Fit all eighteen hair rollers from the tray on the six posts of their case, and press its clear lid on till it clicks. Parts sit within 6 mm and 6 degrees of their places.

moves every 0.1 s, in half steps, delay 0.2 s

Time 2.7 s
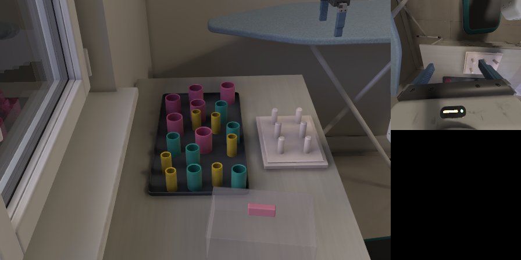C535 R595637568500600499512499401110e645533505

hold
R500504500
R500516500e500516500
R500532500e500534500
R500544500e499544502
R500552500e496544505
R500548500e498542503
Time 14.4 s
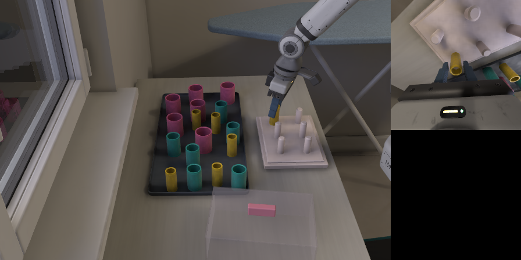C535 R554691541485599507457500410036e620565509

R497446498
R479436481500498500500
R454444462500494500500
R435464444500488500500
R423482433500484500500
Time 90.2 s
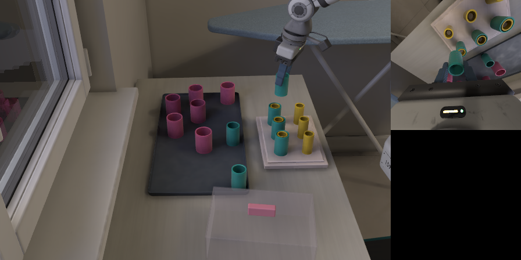C535 R561666543485598509450500413036e638559501

R524510496
R510510497
R501508498
hold
R500502500
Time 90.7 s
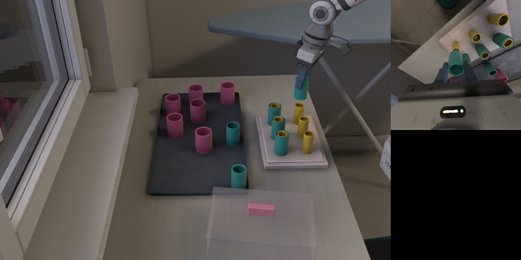C535 R572668541485598509448500414036e646557497

hold
R500500500
hold
hold
R501512498
R501522496
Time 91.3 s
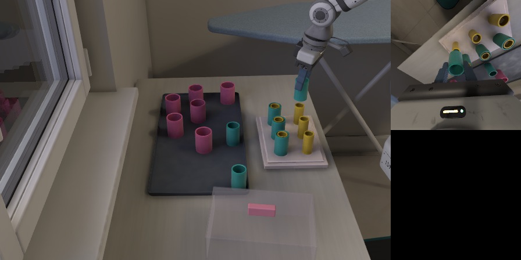C535 R572669541485599509448500414036e646557497

R500528497
R500528500
R500540500
R500552500
R500558500
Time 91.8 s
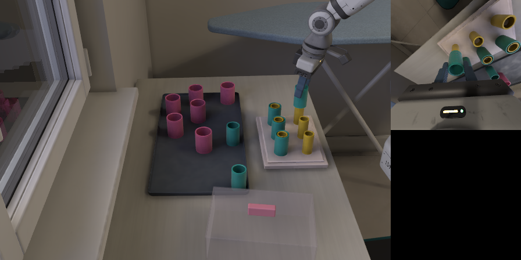C535 R572676541485599509448500414036e642558499

R500556500
R501542498
R500526500500500500510
R500512500
hold
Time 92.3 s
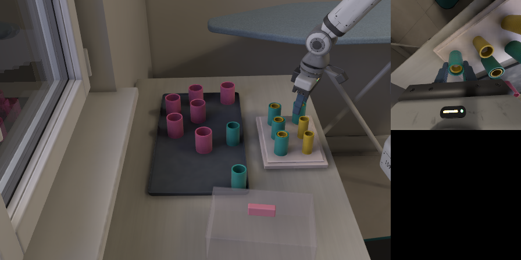C535 R572689540485599509448500414036e633560505

hold
hold
hold
R500472500
R496446499
R473438489500496500500
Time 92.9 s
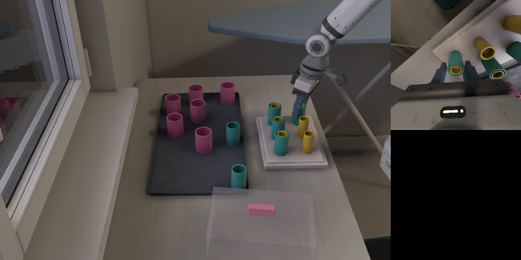C535 R572690540485599509448500414046e631561505

R442446480500492500500
R414466474500486500500
R401486468500480500500
R393498465500478500500
R394500463500478500500
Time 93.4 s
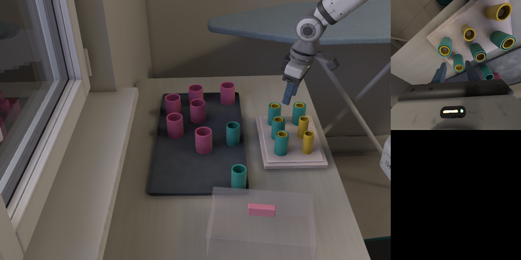C535 R561677537485598508454500411046e634560501

R396504465499478502500
R399512467499478502500
R411522471499486502500
R432532477499492502500
R461532488
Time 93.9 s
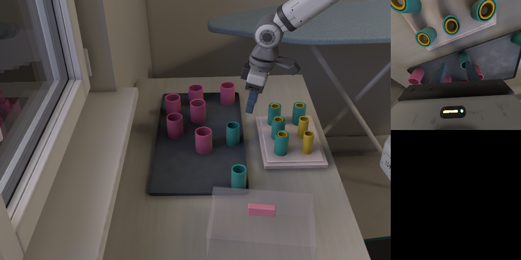C535 R532678527484599505473500404046e615566503

R485526496
R496514499
R499508502
R500506500
hold
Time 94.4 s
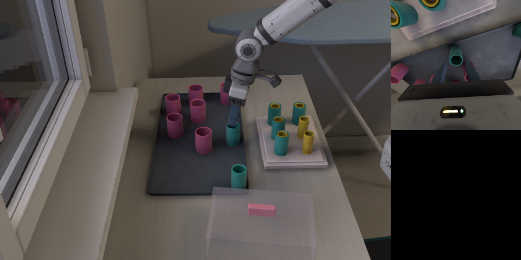C535 R522685524483599504476500403046e604572504

hold
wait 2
R500508500
R500520500
R500532500
R500538500
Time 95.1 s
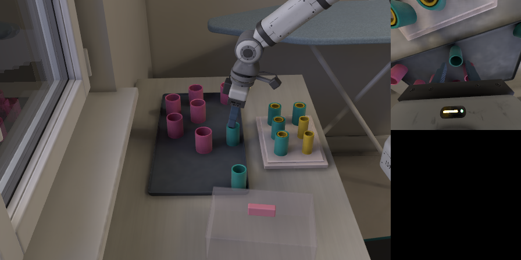C535 R522686524483598504476499403046e604572504

R500532500
R498520499
hold
R500502500
R500500500500500500488
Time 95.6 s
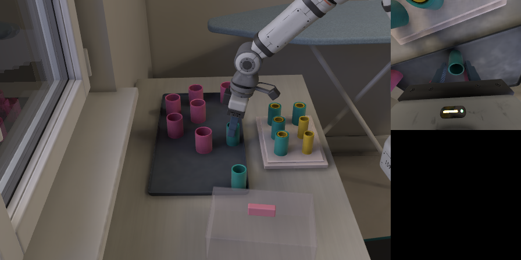C535 R522694524483599504476499403046e599575505

hold
hold
R500498500500500500495
hold
hold
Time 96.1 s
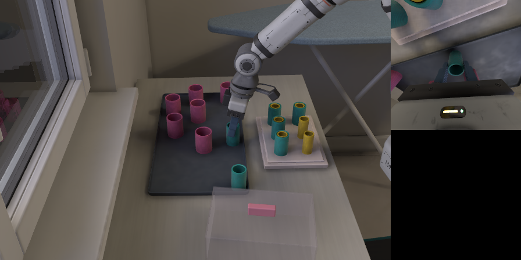C535 R522695524483599504476499403037e599575505

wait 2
R500484500
R502464501
R502436501
R506414499
R524404498
